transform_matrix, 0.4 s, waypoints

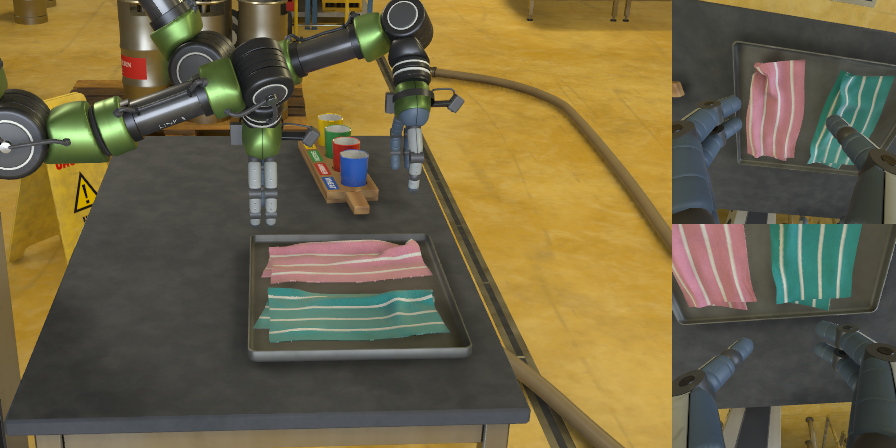R 467 133 161, 1 -1 -100, 53 -85 1, 61, tips 0 -40 146, 12 39 146, -12 38 147. L 615 348 176, -1 1 -100, 54 -84 -1, 84, tips 0 51 146, 12 -50 147, -12 -50 147. Base. Camera 1162 -1045 729, -40 83 -40, 90 44 2
right matrix: 0.847 0.532 0.006 0.467 0.532 -0.847 -0.010 0.133 0.000 0.012 -1.000 0.161; gripper: 0.061; thumb: 0.000 -0.040 0.146; index: 0.012 0.039 0.146; middle: -0.012 0.038 0.147
left matrix: 0.840 0.543 -0.008 0.615 0.543 -0.840 0.008 0.348 -0.002 -0.011 -1.000 0.176; gripper: 0.084; thumb: 0.000 0.051 0.146; index: 0.012 -0.050 0.147; middle: -0.012 -0.050 0.147
base: 0.000 0.000 0.000

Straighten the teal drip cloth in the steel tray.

right matrix: 0.839 0.545 0.006 0.477 0.545 -0.839 -0.011 0.119 -0.001 0.012 -1.000 0.154; gripper: 0.059; thumb: 0.000 -0.038 0.146; index: 0.012 0.037 0.146; middle: -0.012 0.036 0.147
left matrix: 0.840 0.543 -0.009 0.615 0.543 -0.840 0.008 0.349 -0.003 -0.012 -1.000 0.177; gripper: 0.083; index: 0.012 -0.049 0.147; middle: -0.012 -0.049 0.147
